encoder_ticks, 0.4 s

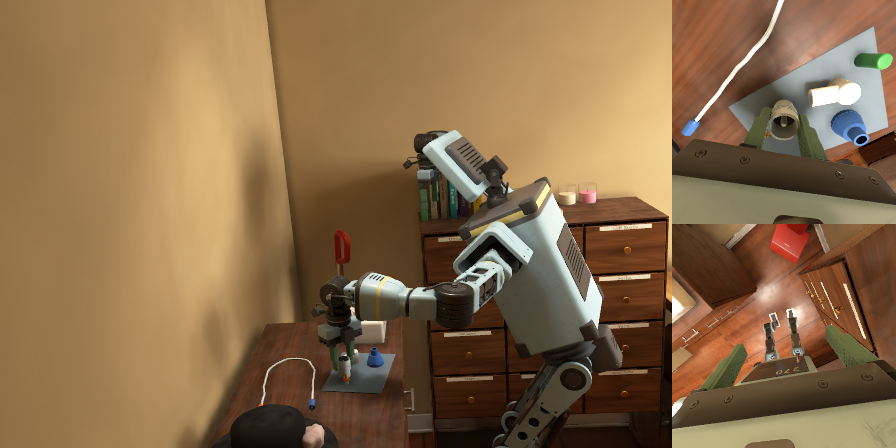R joints 153 27 -82 100 -49 107 -98, 353 -94 321, 0 0 -100, 0 -100 0, 110. L joints -21 92 49 89 91 -94 -31, 400 612 43, 0 0 -100, -52 -85 0, 37. Torso joints 434. Base. Camera -314 1994 837, 43 -87 -25, -90 -42 -10
3790,2354,1121,3185,1492,3267,935,110,1809,3092,2604,3063,3084,977,1697,37,434,0,0,2048

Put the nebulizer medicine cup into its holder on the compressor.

3790,2354,1120,3185,1492,3267,935,110,1859,3116,2631,3058,3101,902,1734,33,434,0,0,2048
